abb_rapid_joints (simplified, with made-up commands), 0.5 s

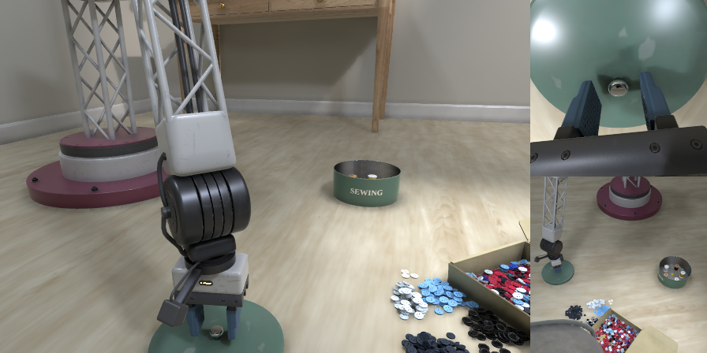R joints 40 98 -4 66 0 20 -144, 730 -600 46, 0 0 -100, -97 -24 0, 44. Camera 964 -983 419, -35 88 -32, 93 36 -2
MoveAbsJ [40.2,97.8,-3.7,65.7,0.3,20.1,-144.3], v10, fine, tool0;
g_MoveTo 44.4;

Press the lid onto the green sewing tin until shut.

MoveAbsJ [40.2,99.2,-3.6,64.0,0.4,20.2,-144.3], v40, fine, tool0;
